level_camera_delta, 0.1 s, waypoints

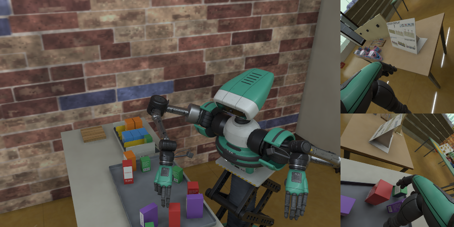R -16 932 1070, 0 100 1, -15 1 -99, 94, tips 15 -8 124, 24 101 125, 6 101 126, -10 40 66, -21 39 60. L 439 828 900, 2 100 -1, 31 0 95, 96, tips 15 12 123, 21 -106 124, 4 -106 125, -13 -107 122, -28 -104 102. Base. Camera 1914, 0 44 90, 100 0 0

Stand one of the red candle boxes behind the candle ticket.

R527502472499485500501t500500500i500500500m500500500r500500500l500500500 L501501500500501500500 B500500500
